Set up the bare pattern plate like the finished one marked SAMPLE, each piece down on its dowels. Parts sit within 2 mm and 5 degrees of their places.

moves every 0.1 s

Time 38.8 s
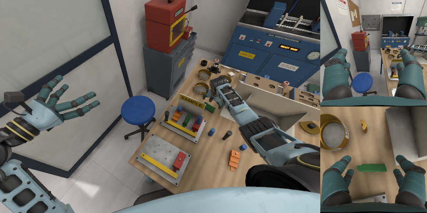C554 R583667381525593527573500431098t519443631i519557631m481557631r481443631e576598292 L435574317549507587587502451112t519566631i519434631m481434631r481566631e445618223

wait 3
R499498498
Re502497501
hold
hold
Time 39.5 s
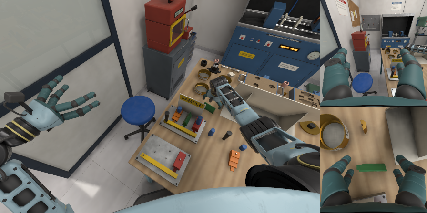C554 R583667381525593527573500431098t519443631i519557631m481557631r481443631e577598292 L435574317549507587587502451112t519566631i519434631m481434631r481566631e445618223

R499499499
hold
R499501499t500504500i500496500m500496500r500504500
R498510498t500507502i500490502m500490502r500510502
R497521498501499499500t500504500i500496500m500496500r500504500
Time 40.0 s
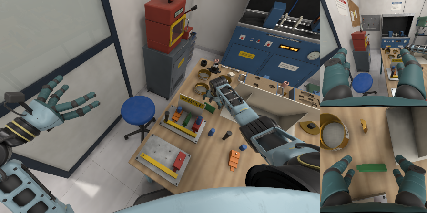C554 R583668381525593527573500431092t519446631i519554631m481554632r481446632e576598292 L435574317549507587587502451112t519566631i519434631m481434631r481566631e445618223

R497526498t500504500i500496500m500497500r500503500
R498524499m500499499r500501499
R498516499500500500500t500499500i500500499m500501500r500499500
Rt500508500i500487500m500487500r500513500
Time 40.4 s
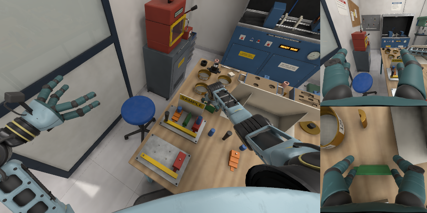C554 R582676381526593527573500432084t519449632i519550632m481551632r481449632e572598294 L435574317549507587587502451112t519566631i519434631m481434631r481566631e445618223

Rt500501500i500499500m500499500r500502500
Rt500506500i500491500m500491500r500509500
Rt500513500i500481499m500479499r500520499
Rt500524498i500464494m500463495r500537495
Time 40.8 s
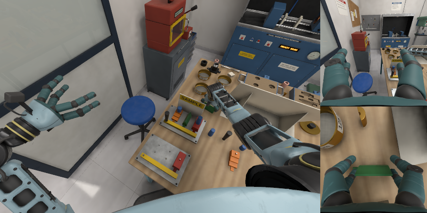C554 R582677381526593527573500432069t519456632i519541632m481546632r481454632e571597294 L435574317549507587587502451112t519566631i519434631m481434631r481566631e445618223

R500499499t500524497i500463492m500459492r500541492
Rt500493499i500513500m500498499r500502499
R500497499r500502499
R500494498r500503499
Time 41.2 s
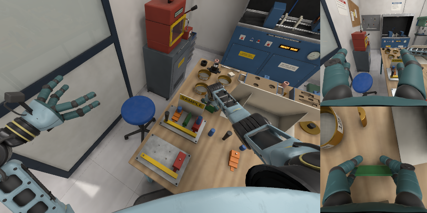C554 R582677381525593527573500432048t519464631i519528631m481546631r481453631e571597295 L435574317549507587587502451112t519566631i519434631m481434631r481566631e445618223

R500487498t500493500m500496499r500505499
R499483498
R499485498m500494500r500506500
Rr500506500
